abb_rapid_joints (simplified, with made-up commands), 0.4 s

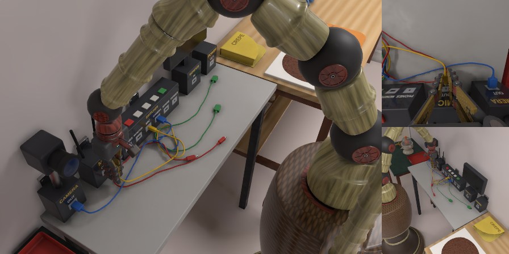R joints -24 31 13 99 -4 33 27, 586 239 55, 8 -1 -100, -1 100 -1, 11. Torso joints 225. Base. Camera 49 683 910, 38 -60 -71, -85 -53 0
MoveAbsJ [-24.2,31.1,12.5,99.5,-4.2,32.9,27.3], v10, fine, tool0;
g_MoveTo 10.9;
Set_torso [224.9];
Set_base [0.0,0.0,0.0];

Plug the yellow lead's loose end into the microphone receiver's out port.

MoveAbsJ [-23.7,32.2,12.1,97.9,-4.1,33.4,26.7], v30, fine, tool0;
g_MoveTo 0.1;
